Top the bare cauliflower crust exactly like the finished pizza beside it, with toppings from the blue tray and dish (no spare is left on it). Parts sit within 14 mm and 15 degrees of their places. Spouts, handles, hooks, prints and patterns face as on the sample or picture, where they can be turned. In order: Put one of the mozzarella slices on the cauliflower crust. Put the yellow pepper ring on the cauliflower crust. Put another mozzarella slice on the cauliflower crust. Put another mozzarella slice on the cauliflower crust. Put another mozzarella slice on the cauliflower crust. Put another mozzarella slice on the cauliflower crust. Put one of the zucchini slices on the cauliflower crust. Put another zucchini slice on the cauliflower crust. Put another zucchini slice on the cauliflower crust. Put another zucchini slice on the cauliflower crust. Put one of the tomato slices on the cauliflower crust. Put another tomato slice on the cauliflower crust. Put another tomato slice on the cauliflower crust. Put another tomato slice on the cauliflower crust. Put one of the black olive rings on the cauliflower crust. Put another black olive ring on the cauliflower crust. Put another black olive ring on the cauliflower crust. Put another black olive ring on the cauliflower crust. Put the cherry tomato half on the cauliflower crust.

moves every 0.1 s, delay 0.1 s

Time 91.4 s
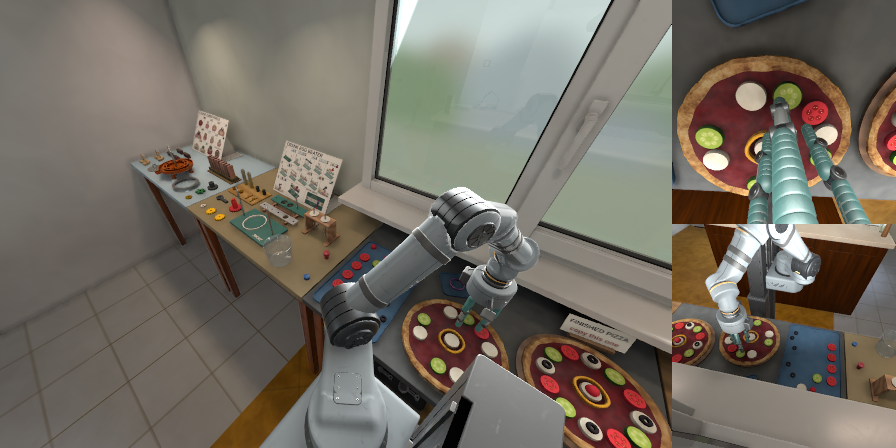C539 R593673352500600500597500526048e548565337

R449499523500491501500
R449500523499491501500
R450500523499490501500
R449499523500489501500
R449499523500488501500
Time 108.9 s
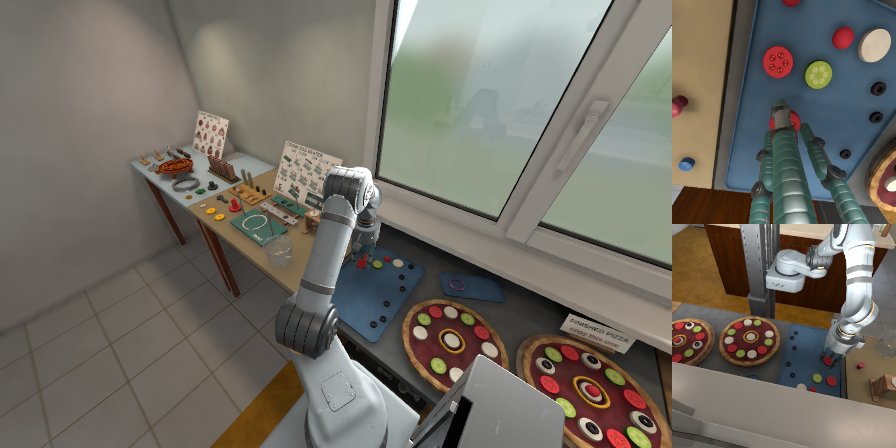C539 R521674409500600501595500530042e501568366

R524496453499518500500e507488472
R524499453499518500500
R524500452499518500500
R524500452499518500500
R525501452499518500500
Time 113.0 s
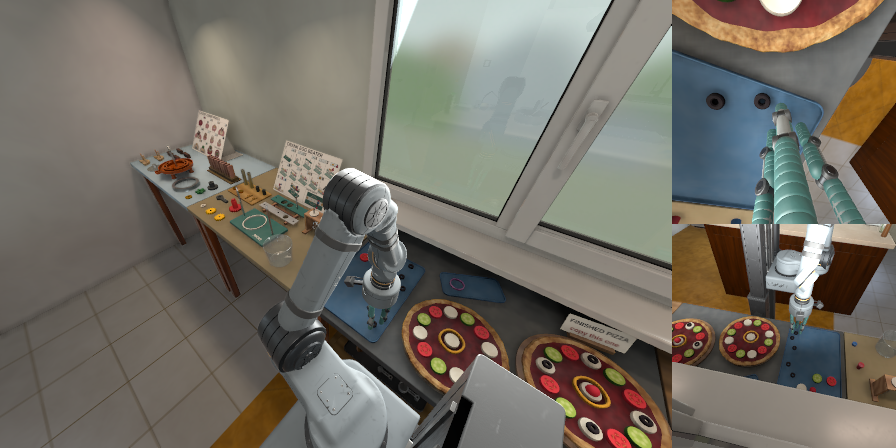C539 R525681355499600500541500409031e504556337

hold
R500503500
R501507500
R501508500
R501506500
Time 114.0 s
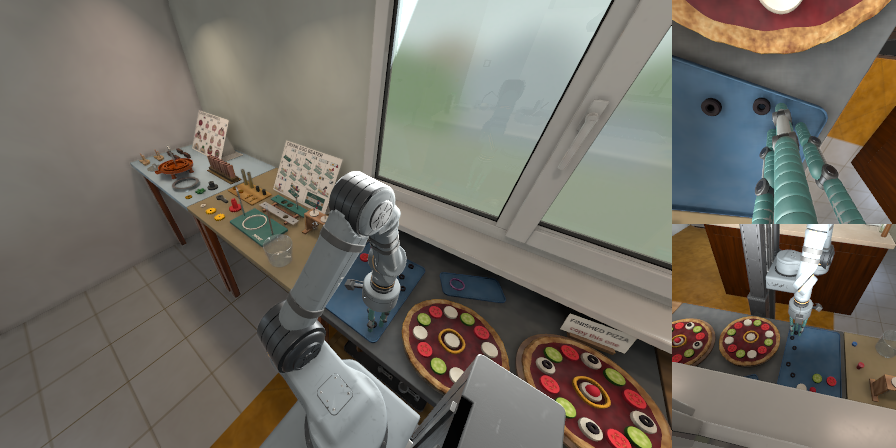C539 R526685355499600500540500408031e506558338

hold
hold
hold
hold
hold
R500494500
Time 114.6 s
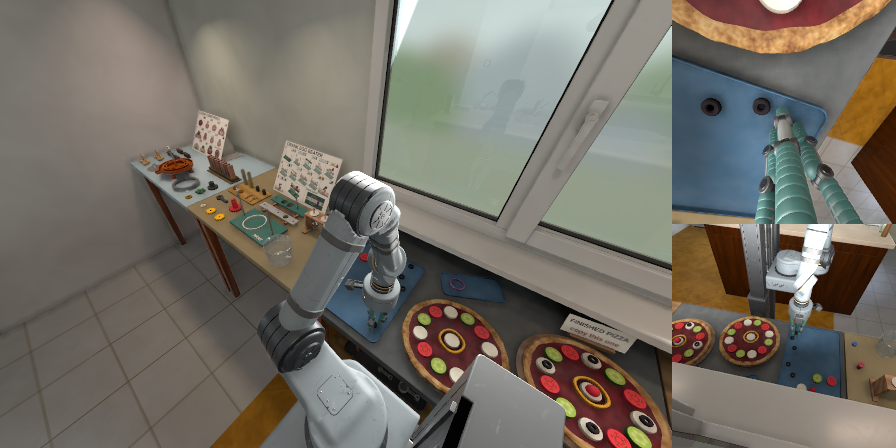C539 R526685355499600500540500408021e506558338

R501486500
R507477498
R516472496
R531475492
R543482488
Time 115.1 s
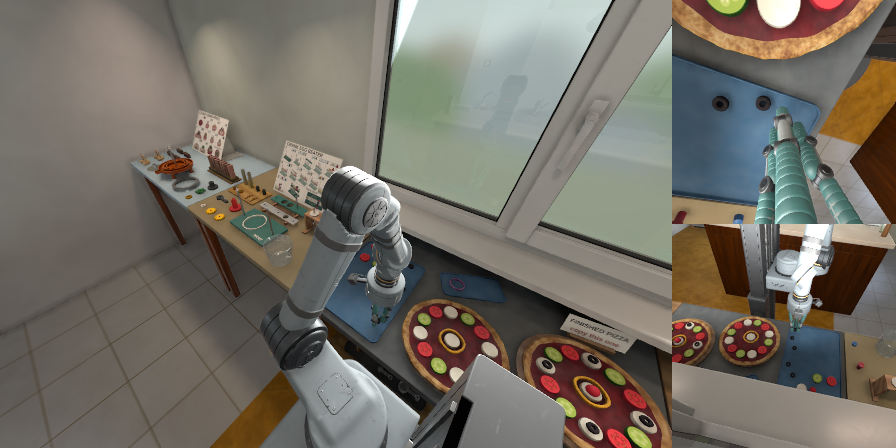C539 R529676354499600500540500408021e503554334

R550490486
R552496486
R552499486
R552500486
R552501485
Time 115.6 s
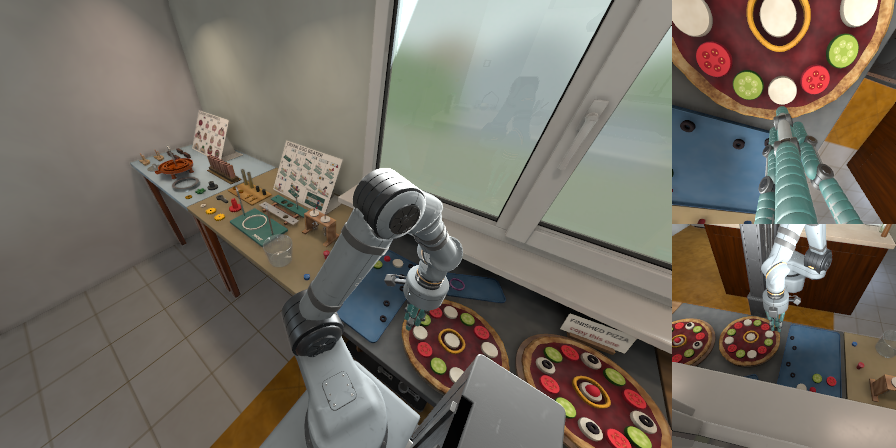C539 R554671347499600500540501408021e518555332

R552501485
R552501486
R551501486
R551501486
R551502486
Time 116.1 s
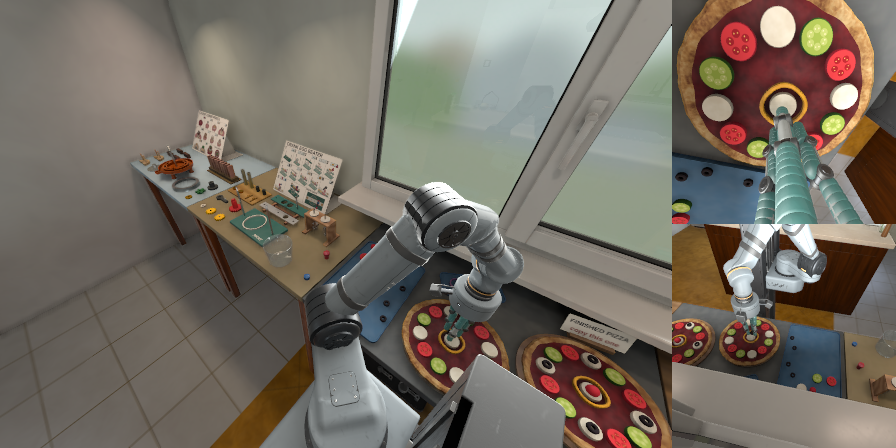C539 R582671340498600500540500408021e539560330

R546503487
R540504489
R528507493
R517509496
R508510498
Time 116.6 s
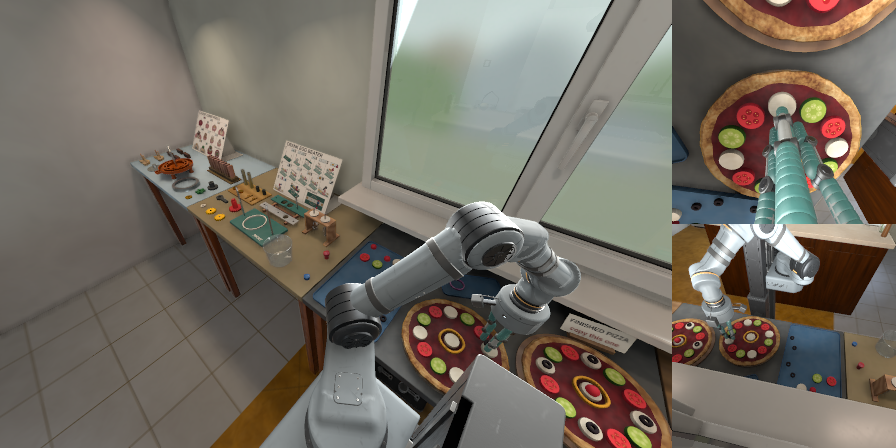C539 R604673334498600500540500408021e557568328

R502510500
R500508500
R500505500500500499506
R500502500
hold
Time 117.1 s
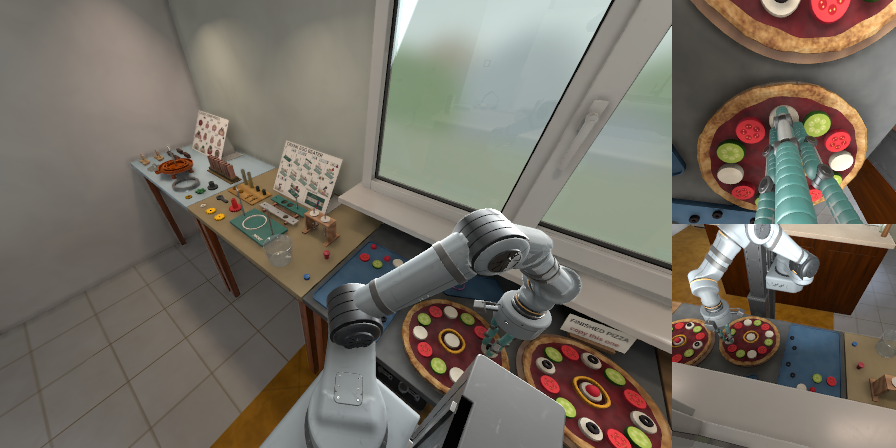C539 R607677333499600500540500408023e559571327

hold
hold
hold
R500495500
R499490501500500500503
R493489504
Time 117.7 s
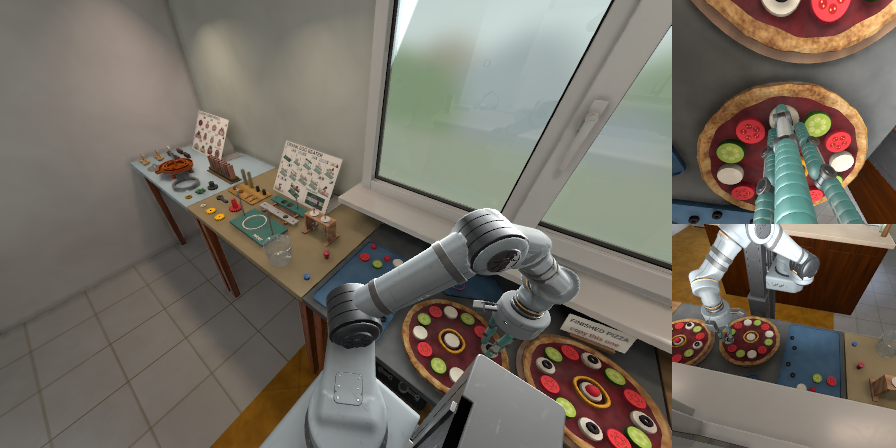C539 R607677333500600500540500408027e559570328

R485492509
R473494517500499500500
R463496523
R457497526500499500500
R455498528500499500500
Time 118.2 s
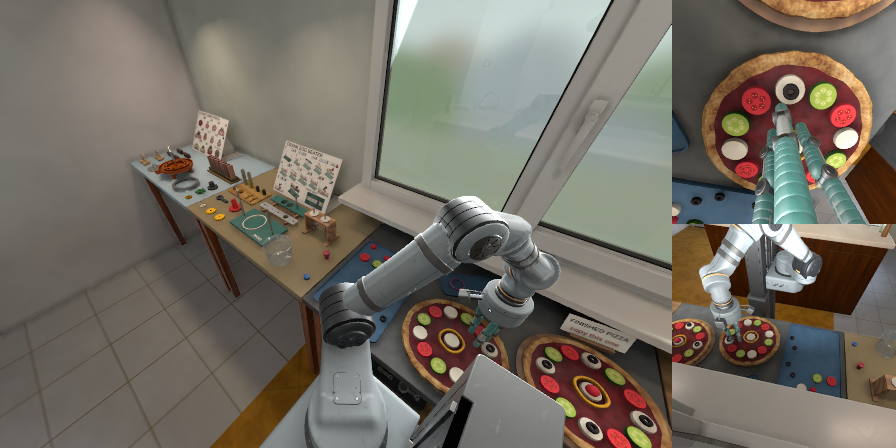C539 R596673340500600500541500409030e549565331

R454499528500498501500
R454500528500498501500
R455500528500498501500
R454500528
R454500528500499500500
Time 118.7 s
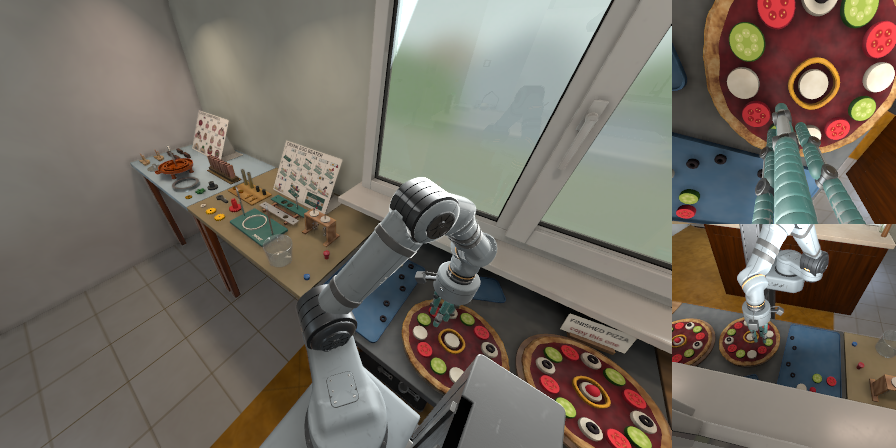C539 R571672355500600500544500410030e531560337

R454501529500498500500
R455504529
R457507526500499501500
R463513522500499501500
R472517517
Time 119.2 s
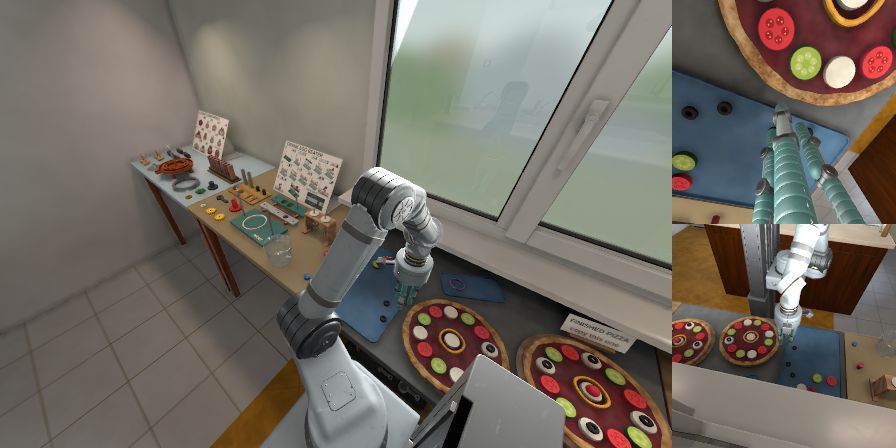C539 R547674369500600500546500411030e515559343

R485516510
R495512503
R500507500
hold
hold
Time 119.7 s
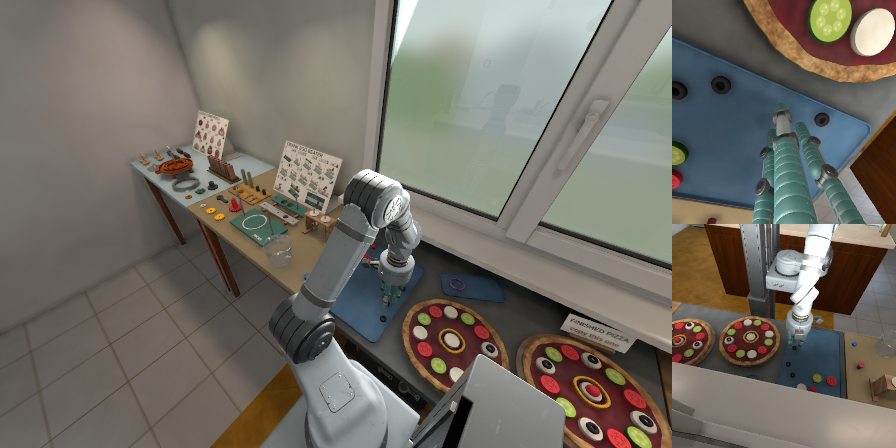C539 R539681374499600500546500411030e513562348

R500499500
hold
hold
R500504501
R500508501
R500508501
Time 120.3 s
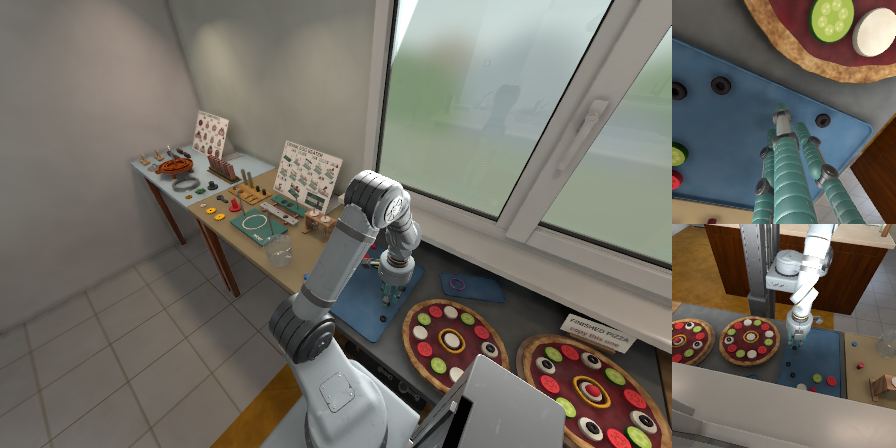C539 R539682374499600500546500411030e513563348

R500506500
R500504500
R500503500500500500491
R500502500
R500502500
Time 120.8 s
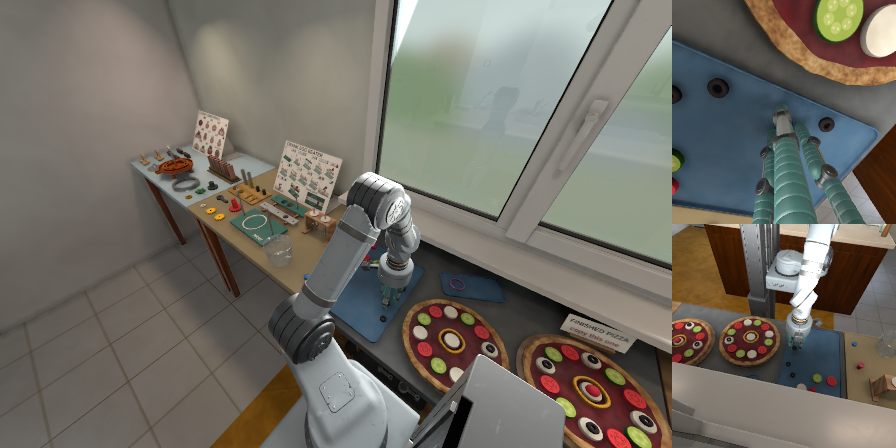C539 R539684374499600500546500411028e514564349

hold
hold
hold
hold
R500493500
R501485499
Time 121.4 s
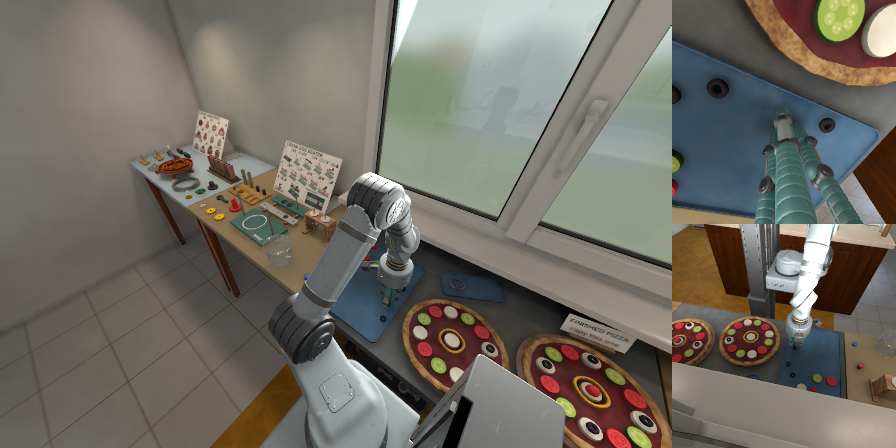C539 R539685374499600500546500411022e514565350

R508476498
R517472496
R533475493
R545483490
R553491488
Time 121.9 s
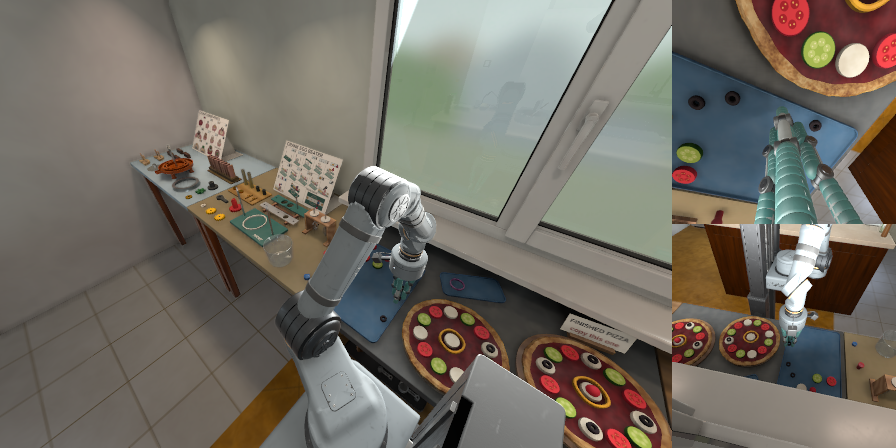C539 R549672372500600500546500411021e515559345

R554497488
R554500488
R553502488
R549503489
R542504490
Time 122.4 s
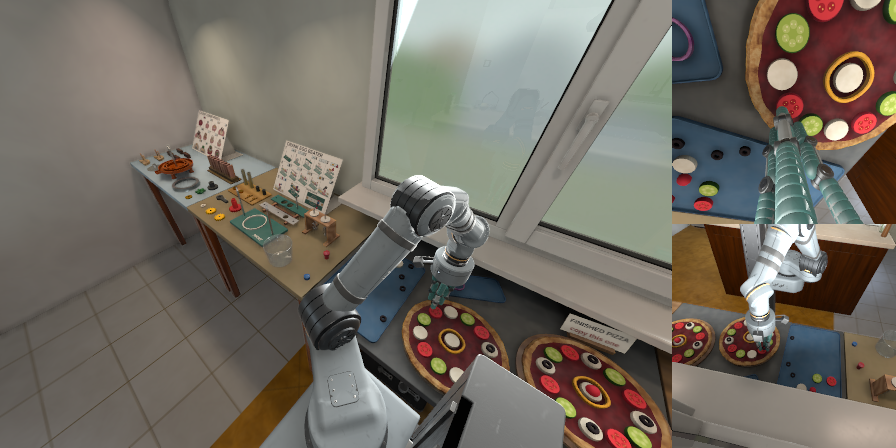C539 R578671366499600500546500411021e534563344

R530507493
R519509496
R509511498
R502511500
R500508500
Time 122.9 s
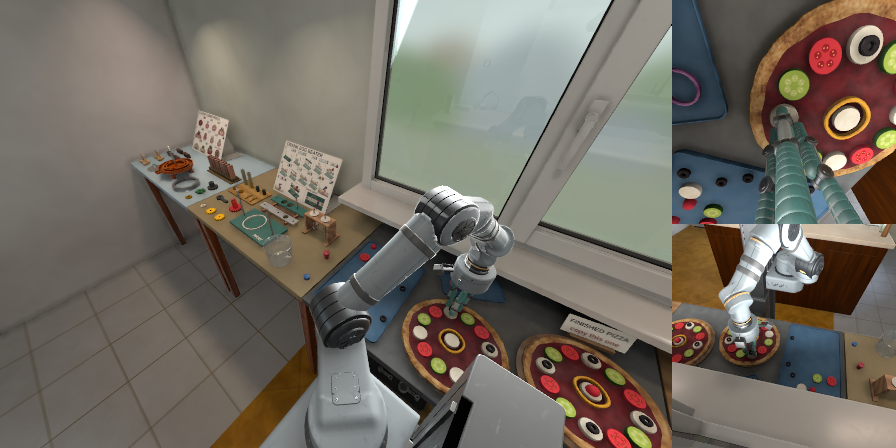C539 R590676363499600500546500411021e546569343

R499504500500500499506
R500502500
hold
R500501500
hold
hold
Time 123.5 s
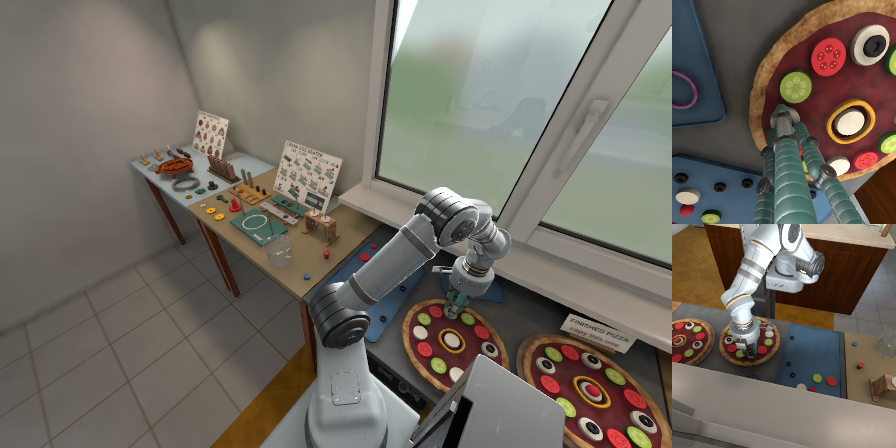C539 R590678363500600500547500411028e547570344

hold
R500494500
R499489500500500500503
R492489499500499500500
R482491499500497500500
R467493499500495500500
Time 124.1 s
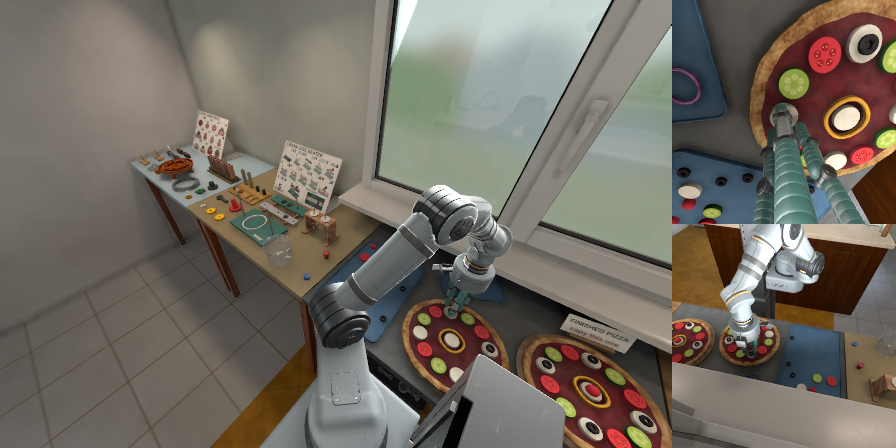C539 R588674363500600500547500412031e544568343

R456495499500493501500
R449498498500491501500
R447499497500490500500
R446500497500489500500
R446501498499489501500
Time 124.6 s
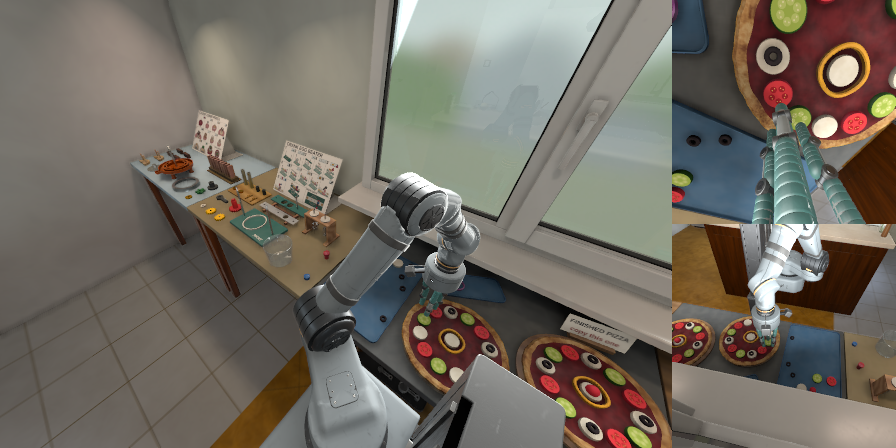C539 R565672362500600501559501419031e527560340

R447504498499490501500
R449507498499491501500
R457512498500493501500e475501498
R468516498500494501500
R482516499
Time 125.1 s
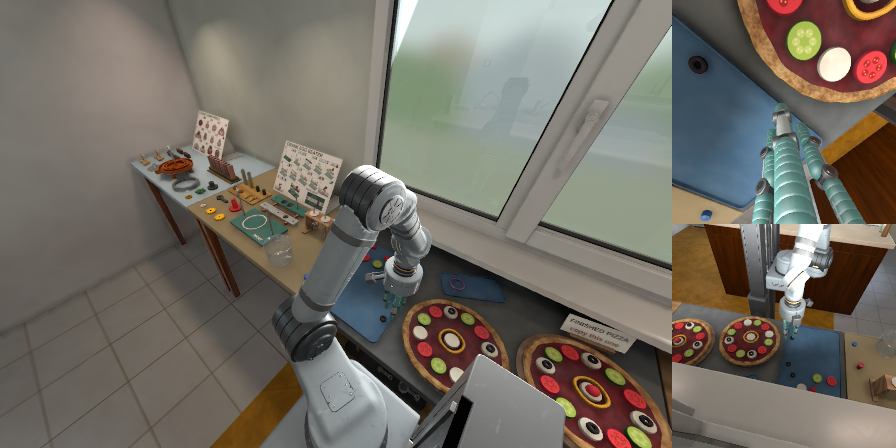C539 R538676361500600500572500431030e509556338

R494513500
R499507500
R500502500500500500500
hold
hold
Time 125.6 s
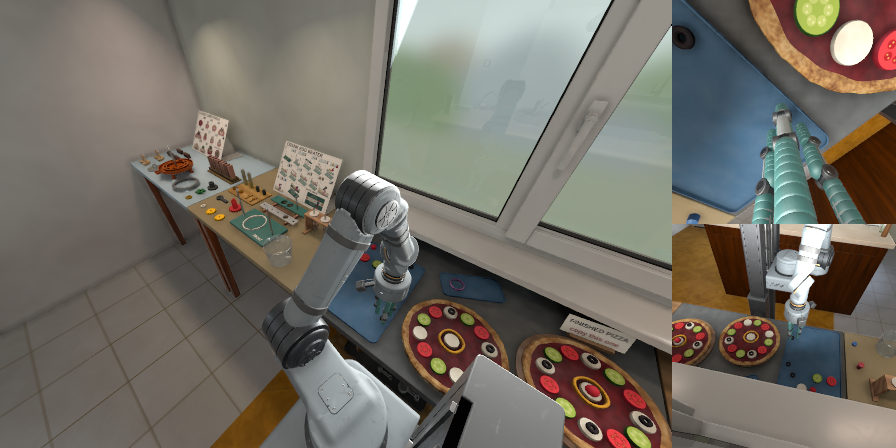C539 R534681360499600500574501433031e509559340

hold
hold
R500504500
R500507500
R500508500
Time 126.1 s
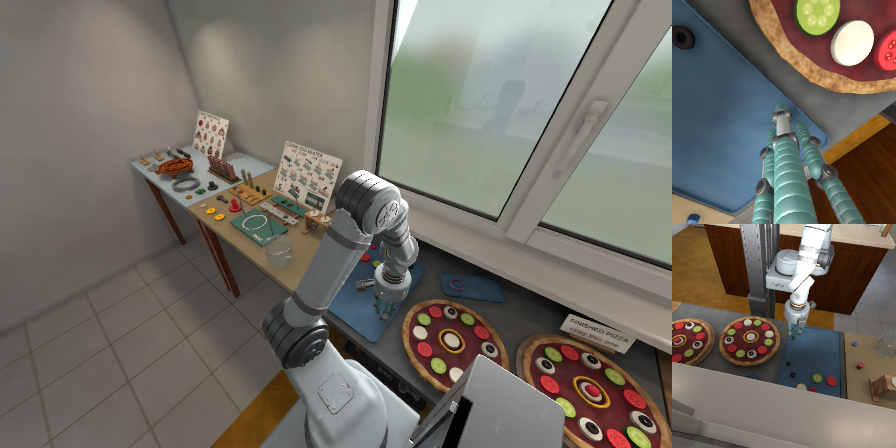C539 R534682360499600500574500433031e509559340

R500506500
R500504500
R500503500500500500491
R501502499
R502501499
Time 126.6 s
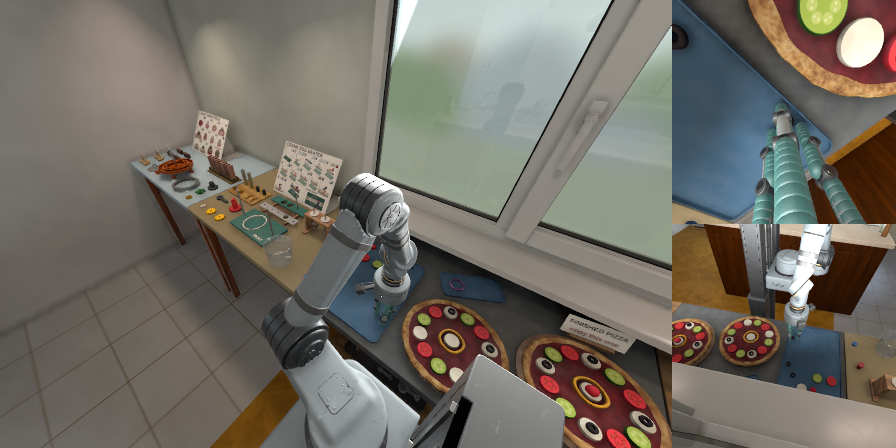C539 R534685360499600500574500433030e511561341

hold
hold
hold
hold
hold
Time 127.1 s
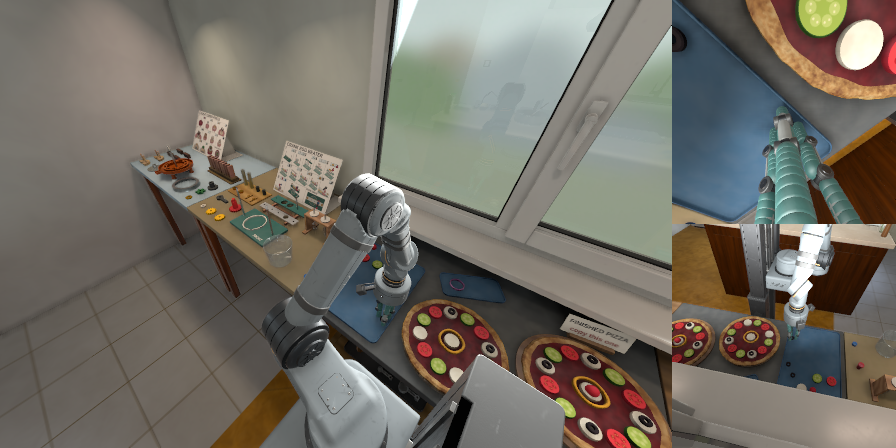C539 R534685360499600500574501433022e511561341

R500494499
R501486499
R505477494
R512472488
R522475477
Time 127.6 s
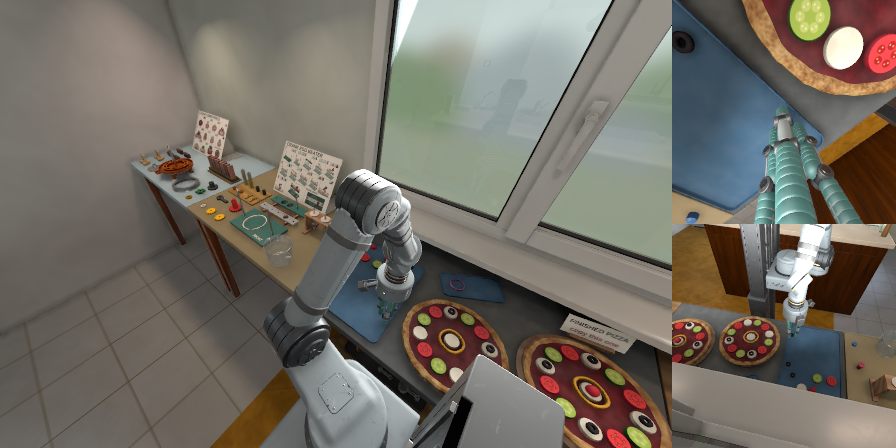C539 R536678358500600500574500433022e509558338

R532482468
R536490463
R537496461
R537499460
R538500460
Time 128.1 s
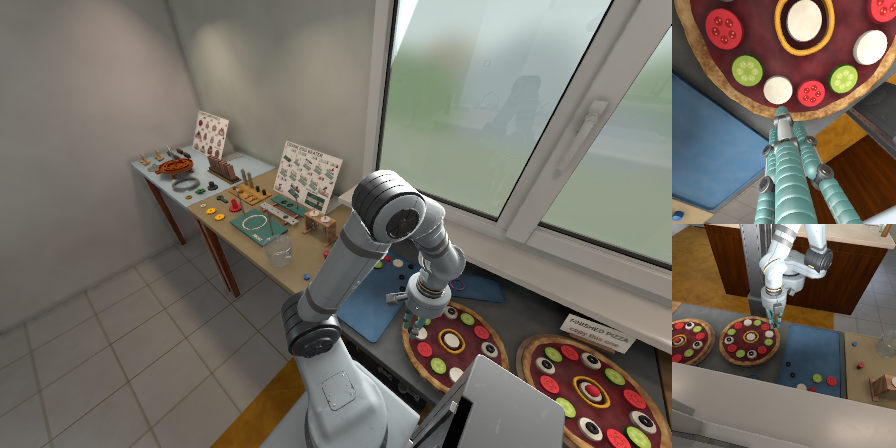C539 R553671341499600501574501433022e515554329

R538501461
R537502462
R533503465
R529505469
R521507478
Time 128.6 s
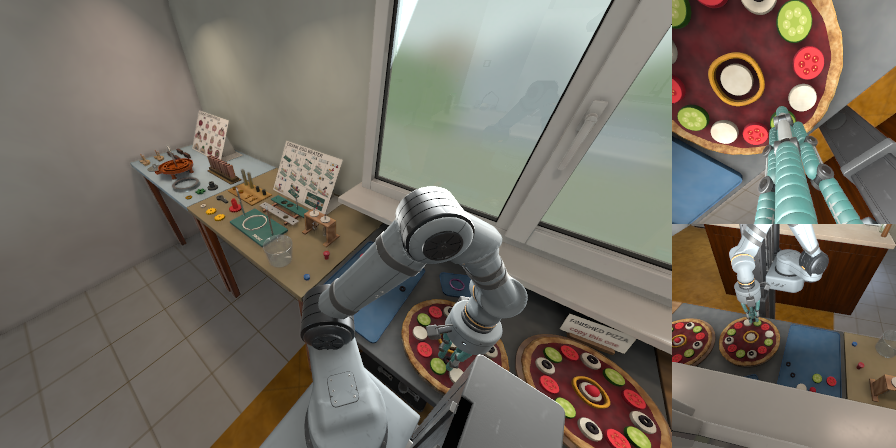C539 R572672321499600500574501433022e530556321

R513509487
R505510494
R501510498
R500508500
R500505501500500500506
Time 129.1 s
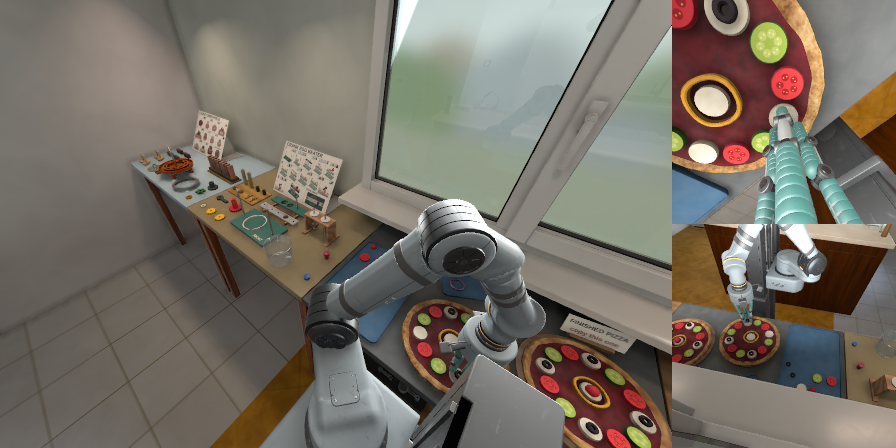C539 R577677316499600500574501433022e538560318

hold
R500501500
hold
R500500500
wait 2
R500495500
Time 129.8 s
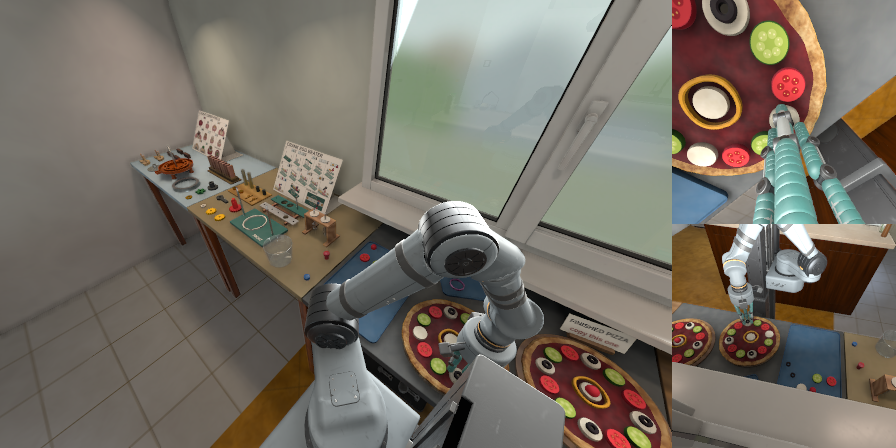C539 R577678316499600500574501433028e539561318

R500490501500500500503
R498489507
R496491516
R492494530
R489496541
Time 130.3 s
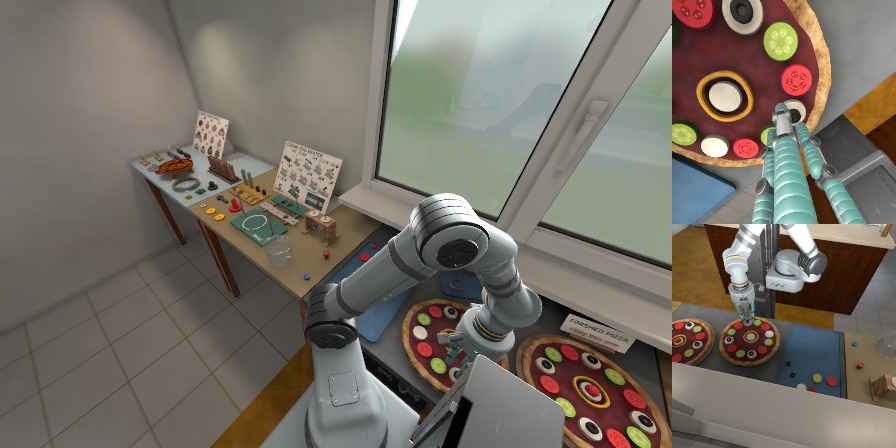C539 R576673321499600500574501433031e536558320

R487498548
R487499550
R487500551
R486500551
R486500551
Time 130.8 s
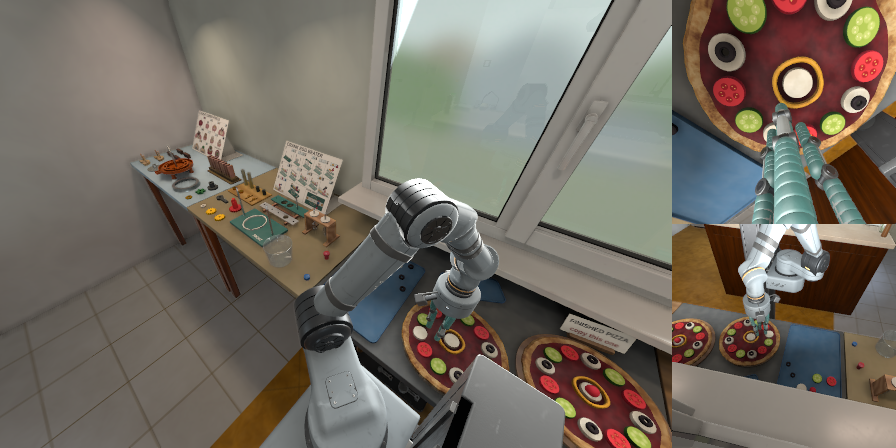C539 R569672346499600499574500433031e529559332

R487500551
R487501551501500499500
R486502550
R486504550
R488507548
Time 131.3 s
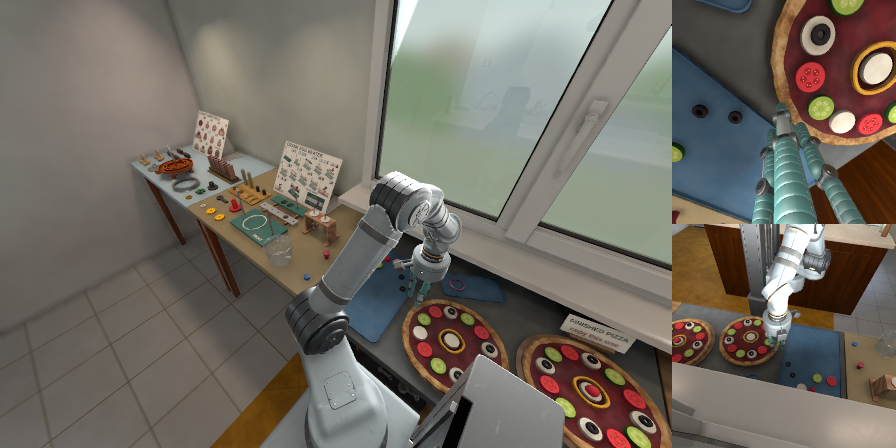C539 R561673373500600499574500433031e525562345

R490513541
R492517530
R496516516
R499512505
R500507500
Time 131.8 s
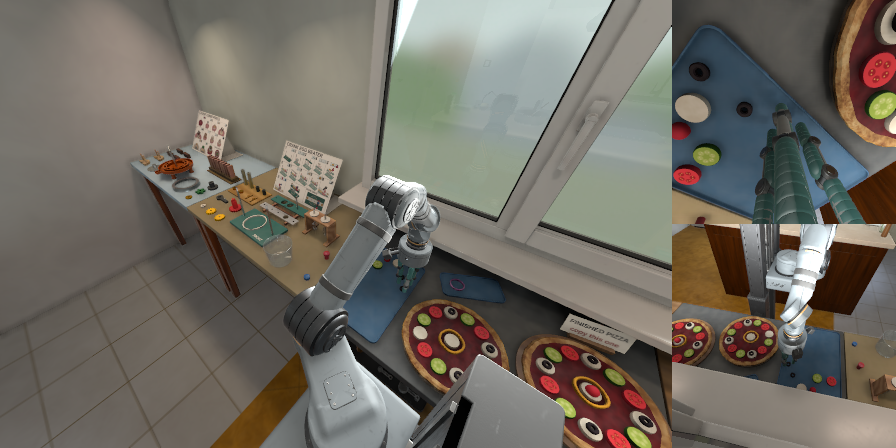C539 R557680390500600499574500433031e524570357

hold
hold
hold
R500504500
R499508501
R499508502
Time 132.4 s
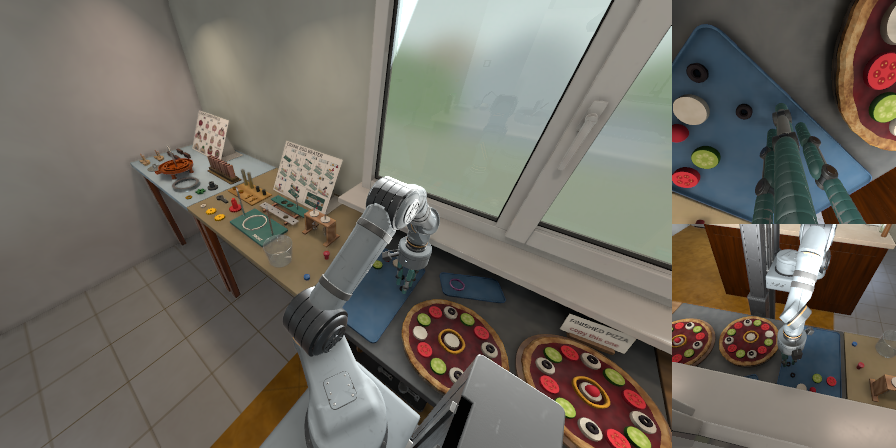C539 R557682390500600500574500433031e525571358

R500506501
R500504500
R500503500500500500491
R500502500
hold
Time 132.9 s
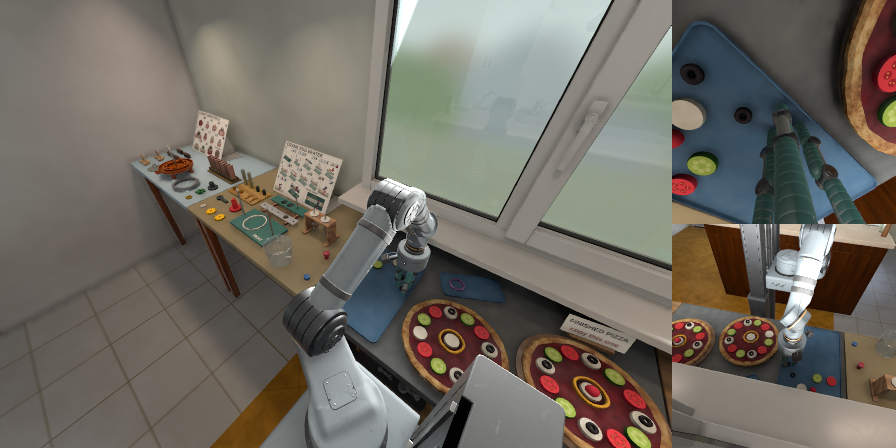C539 R557685390500600500574500433031e525573359

hold
hold
hold
hold
R500495500
R500488499
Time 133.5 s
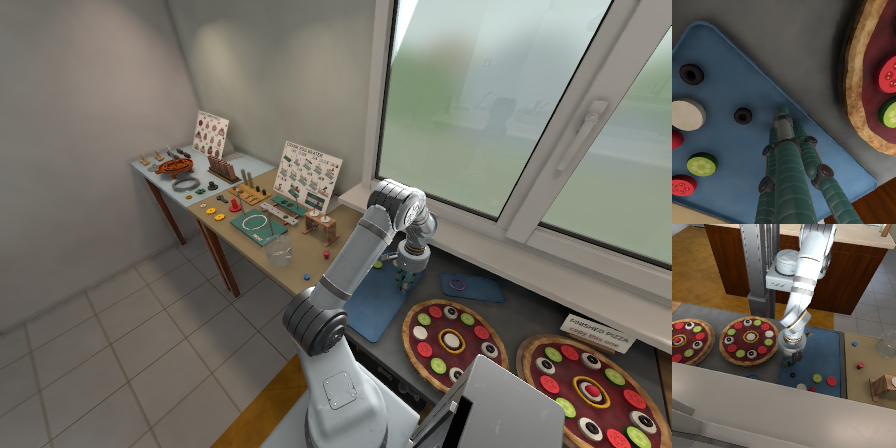C539 R557685390500600500574500433022e526573359

R501479494
R501473487
R502474474
R503480462
R504488454
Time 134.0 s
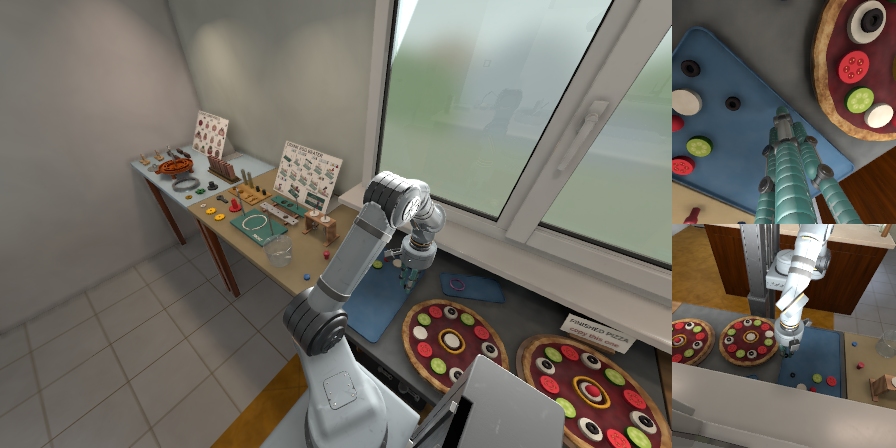C539 R557673382500600501574500433022e523565352

R504494450
R503499449
R503501451
R503503456
R503505463
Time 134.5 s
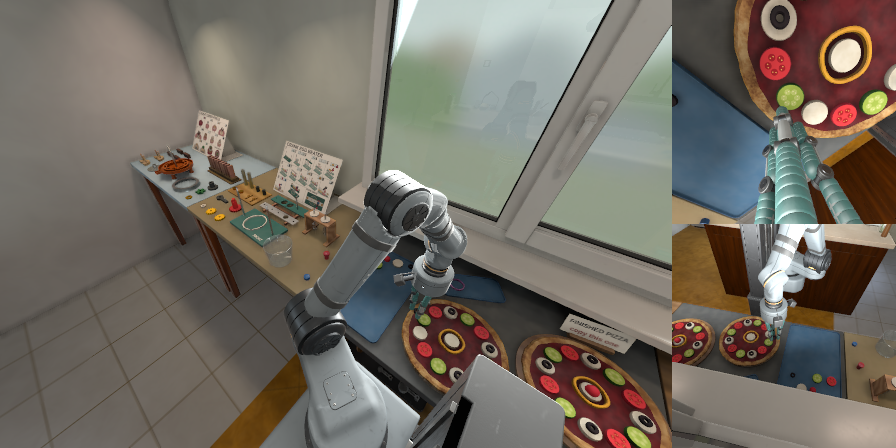C539 R559671356500600501574501433022e521558338

R502508474
R501510484
R501511493
R500510498
R500507500
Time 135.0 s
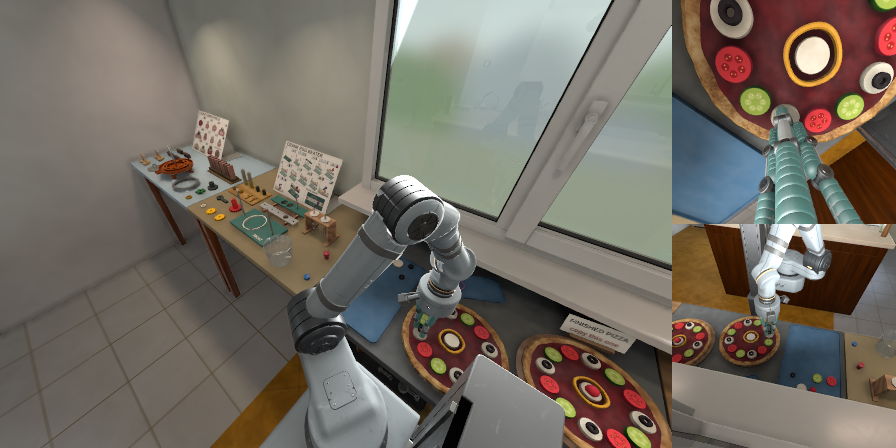C539 R560676346500600500574500433022e524558333

R500504500500500500506
R500502500
R500501500
R500501500
hold
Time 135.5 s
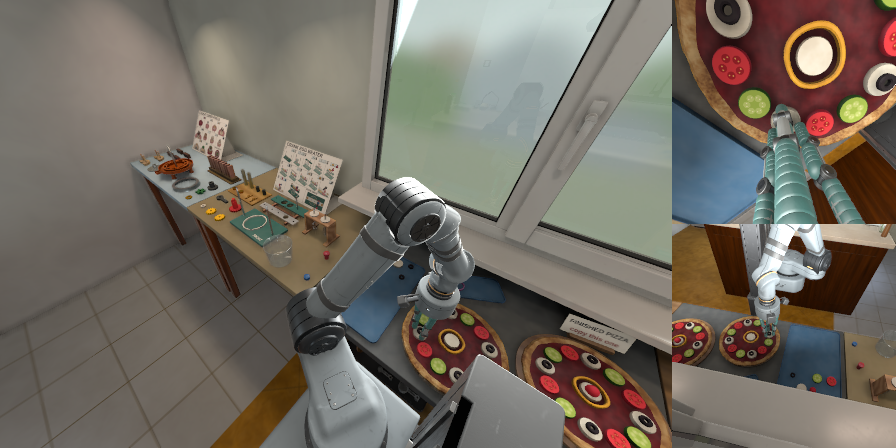C539 R560678346500600500574500433028e525559333

hold
hold
R500494500
R500489501500500500515
R499489509
R497491520500500499500
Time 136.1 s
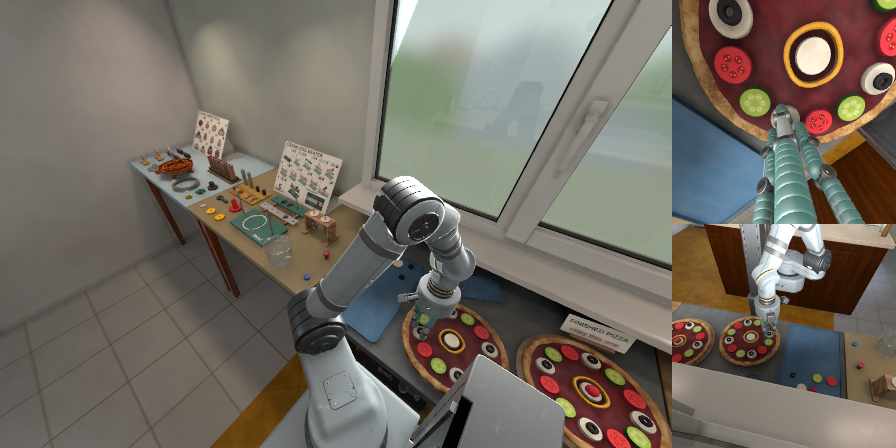C539 R560675346500600500574500433028e524558333

R495494534501500497500
R493497546501500495500
R491499553502500494500
R492500554503500493500
R492500554503500492500
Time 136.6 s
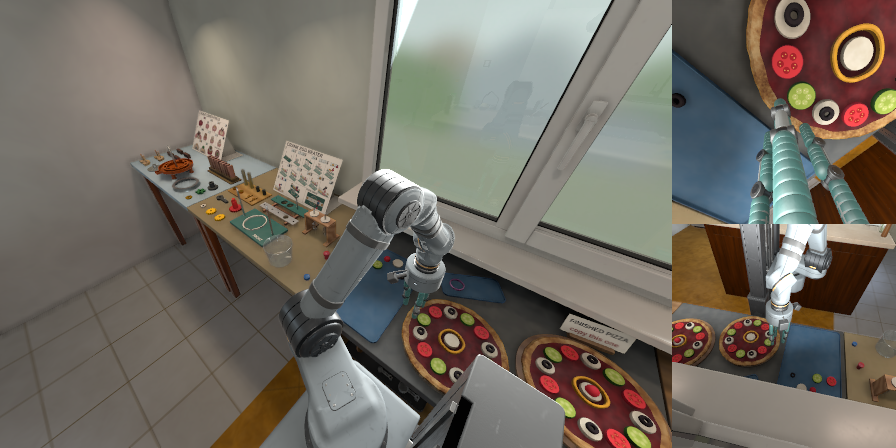C539 R557673365506600502574497433043e518559341

R491500554503500492500
R491500555503500492500
R492500555504499491500
R492500554504500492500
R492500555504500492500
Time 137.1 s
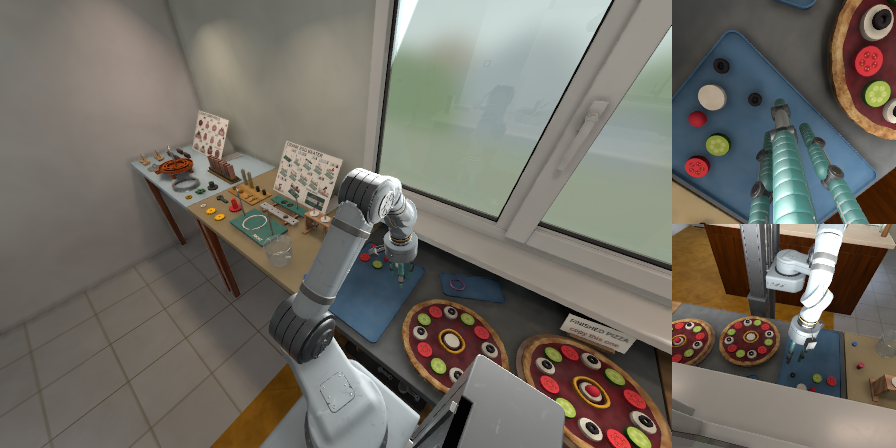C539 R553673394520598506573489432043e509564354

R493502555503500493500
R494505553502499493500
R496508546502499495500
R498510536502500496500
R502510521502500498500
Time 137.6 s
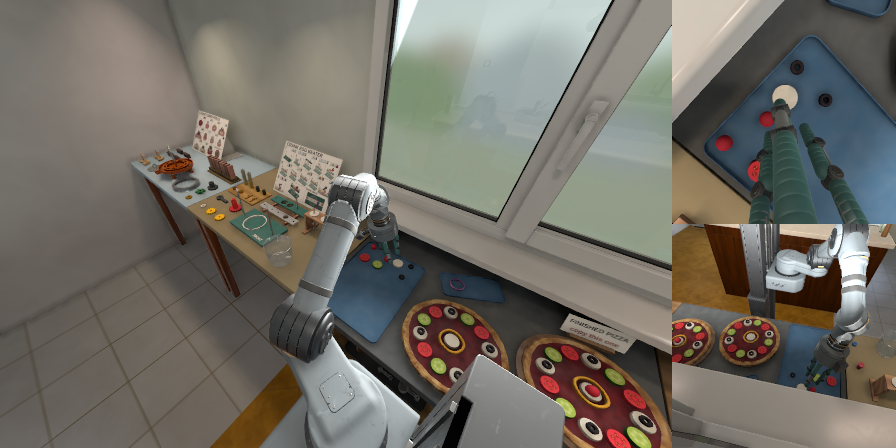C539 R549675422532594509571483432043e504576369

R503510509
R503506502
hold
hold
hold
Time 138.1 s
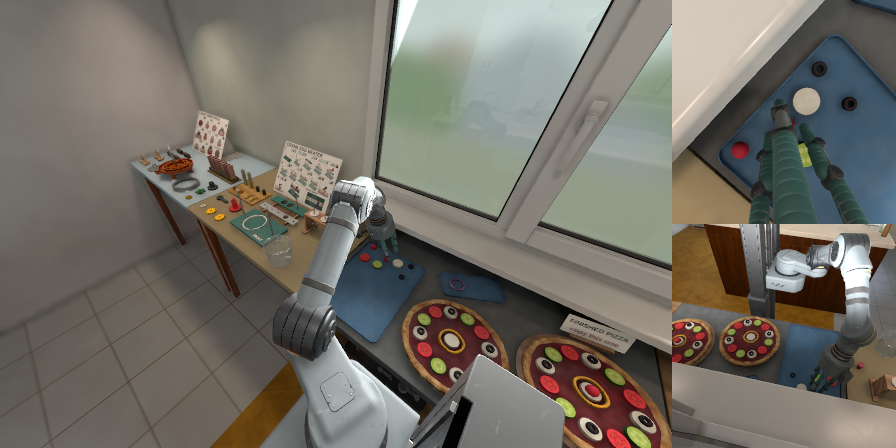C539 R549678428533594511571482432043e504581373

R502506499
R502511498
R503513499
R504511501
R504509501
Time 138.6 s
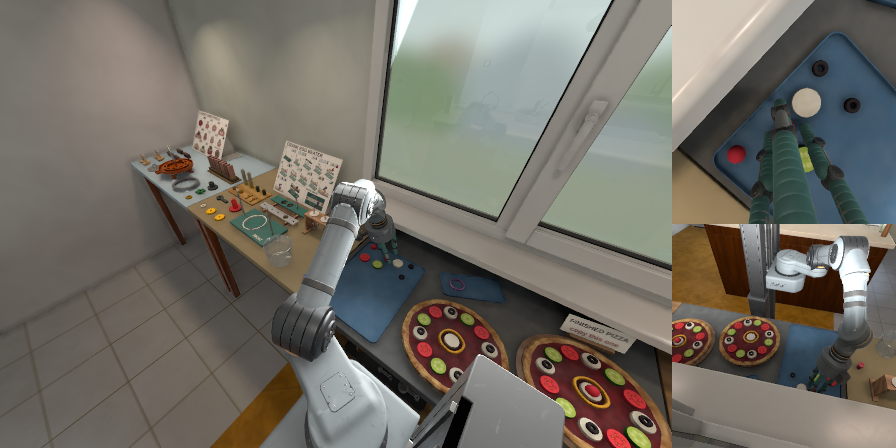C539 R550682428533594511571483432043e505583374

R501506500
R500505499
hold
hold
R500502499
